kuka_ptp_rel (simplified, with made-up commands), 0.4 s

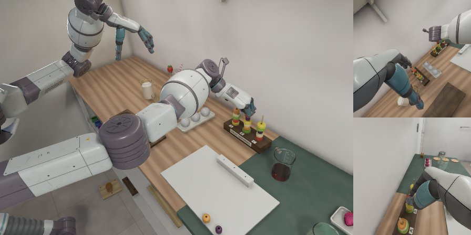R joints 125 4 -95 46 -130 85 -50, 1063 -20 155, 47 13 -87, 25 -97 0, 0, tips 28 44 153, 24 72 155, 9 55 87. L joints 113 50 -38 112 68 -112 45, 685 274 400, 0 0 -100, -100 0 0, 119, tips 21 14 152, 30 -130 154, 6 -130 154. Torso joints 367. Base. Camera 584 -700 756, 19 78 -60, 94 -32 -11

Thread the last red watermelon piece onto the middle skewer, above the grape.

R: SET_middle({middle_x 0.0, middle_y 0.1, middle_z -2.3})
